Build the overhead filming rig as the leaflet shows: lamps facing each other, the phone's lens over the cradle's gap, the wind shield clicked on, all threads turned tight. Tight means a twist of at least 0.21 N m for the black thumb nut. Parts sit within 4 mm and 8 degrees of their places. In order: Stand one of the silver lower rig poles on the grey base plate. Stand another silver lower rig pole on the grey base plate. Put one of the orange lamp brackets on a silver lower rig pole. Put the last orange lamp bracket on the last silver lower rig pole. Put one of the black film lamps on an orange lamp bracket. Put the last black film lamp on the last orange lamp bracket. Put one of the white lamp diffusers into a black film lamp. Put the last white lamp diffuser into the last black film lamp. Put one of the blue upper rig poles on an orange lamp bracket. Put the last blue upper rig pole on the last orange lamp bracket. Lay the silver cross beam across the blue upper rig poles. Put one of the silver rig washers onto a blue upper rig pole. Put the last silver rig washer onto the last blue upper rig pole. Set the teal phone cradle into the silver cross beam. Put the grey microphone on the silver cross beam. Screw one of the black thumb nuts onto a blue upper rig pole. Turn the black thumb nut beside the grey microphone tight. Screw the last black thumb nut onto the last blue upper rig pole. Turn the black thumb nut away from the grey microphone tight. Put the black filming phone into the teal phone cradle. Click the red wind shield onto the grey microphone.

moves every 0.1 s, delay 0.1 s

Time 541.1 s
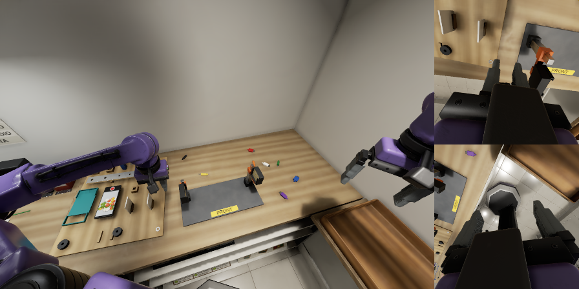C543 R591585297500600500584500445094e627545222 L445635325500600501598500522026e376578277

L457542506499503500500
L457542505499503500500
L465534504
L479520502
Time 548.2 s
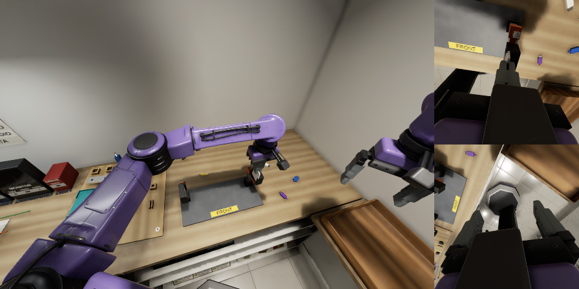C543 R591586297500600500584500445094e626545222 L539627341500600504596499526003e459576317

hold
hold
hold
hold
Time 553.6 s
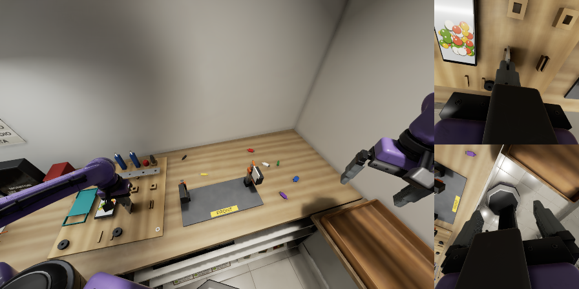C543 R591586297500600500584500445094e626545222 L407657324500600500598500519003e369576254

L502480500
L510471500501500500500
L520470499501499500500
L533468500502499500500
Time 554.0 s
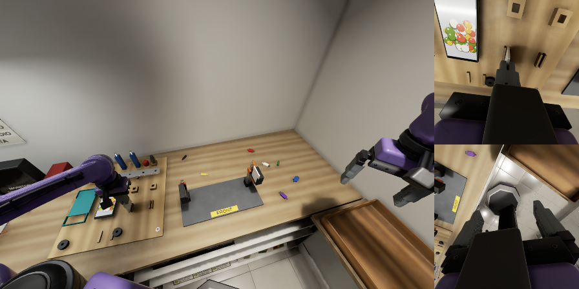C543 R591586297500600500583500445094e627545222 L409650324500600501598500519003e369576252

L543467500503498501500
L548467500503498501500
L550466499503498501500
L550466499503498500500
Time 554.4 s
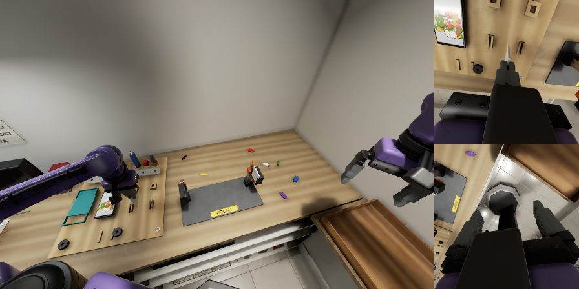C543 R591586297500600500583500445094e626545222 L423639324499600504598500521003e370576259

L550466499503498500500
L550467499503498500500
L550467499503498501500
L550466499504499501500
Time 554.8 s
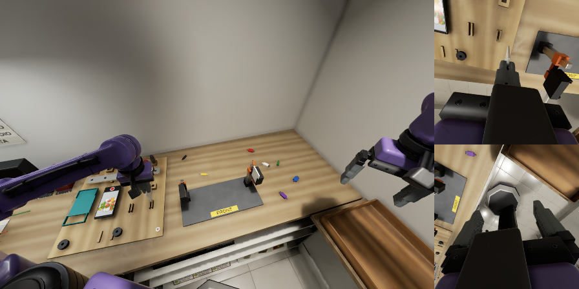C543 R591586297500600500584500445094e627545222 L441627323498600508597500523003e374577273

L551466500504498501500
L552469500504498500500e532493551
L552475499504498500500e536492549
L548487499503498500500e536495543
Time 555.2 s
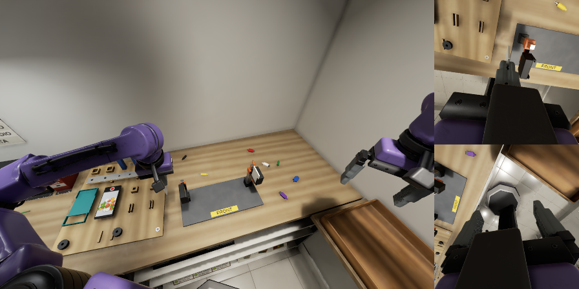C543 R591586297500600500584500445094e626545222 L459615323496599513597500526003e385575291

L541499499503499500500
L526504499502499500500
hold
hold
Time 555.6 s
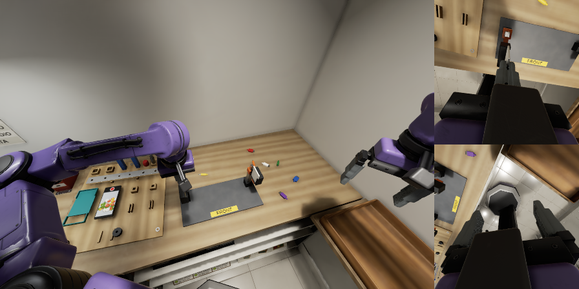C543 R591586297500600500584500445094e626545222 L472614323495599516596500527003e393574300

hold
hold
L499506500
L499511500
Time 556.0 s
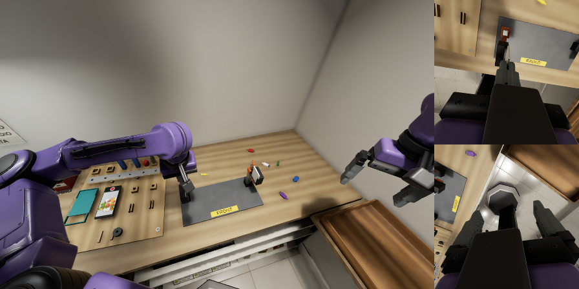C543 R591586297500600500584500445094e627545222 L472614323496599516596500527003e393574300

L497510499
L496505498
L497501495
L499500493
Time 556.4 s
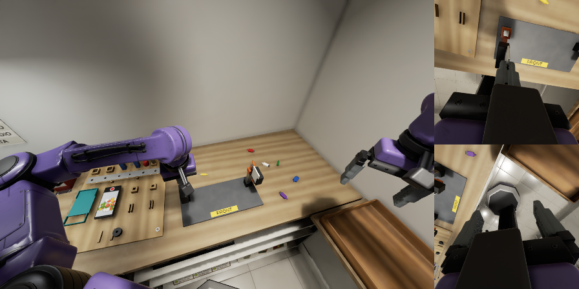C543 R591586297500600500584500445094e627545222 L471617322496599516596500527003e392575299

L501501495497500499500
L500502499493500498500
L500503503491500497500
L499504504491500497500
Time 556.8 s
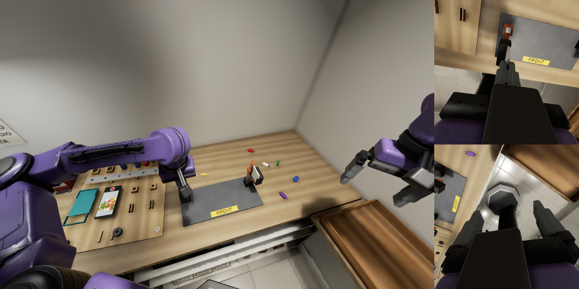C543 R591586297500600500583500445094e626545222 L471618321497599511596500527003e391575299

L499508504494500498500
L499512502
L500516501e499509500
Re500502500 L500516501e500511500
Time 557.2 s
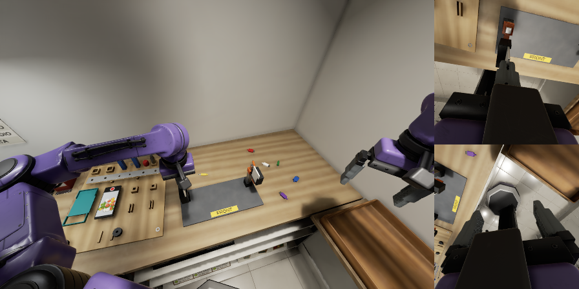C543 R591586297500600500584500445094e627545222 L471621322499600504596499527003e391577298

L500517501
L500515502
L500513501
L500509501
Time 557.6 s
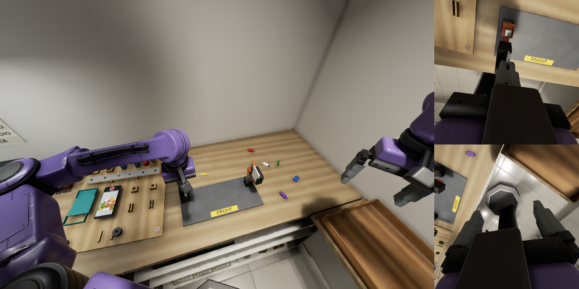C543 R591585297500600500584500445094e626545222 L471626323499600504596499527003e391580298

L500505500
hold
hold
hold
